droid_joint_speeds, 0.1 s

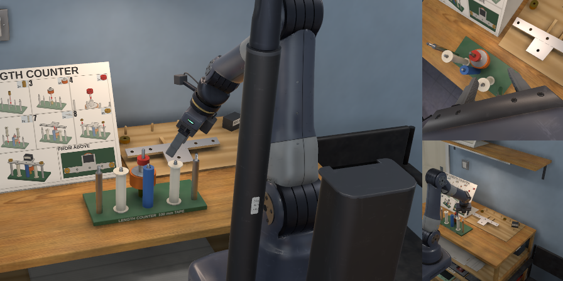R joints -3 18 108 33 40 -71, 460 102 1015, 27 36 -89, 78 -62 -1, 68. Torso joints 525. Base. Camera -951 588 1805, 82 -33 -46, -35 -94 6

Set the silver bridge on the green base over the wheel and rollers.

[-0.03, 0.50, -0.52, -0.72, -0.21, 1.41, 0.20, 0.001, 0.000, 0.000, 0.00]
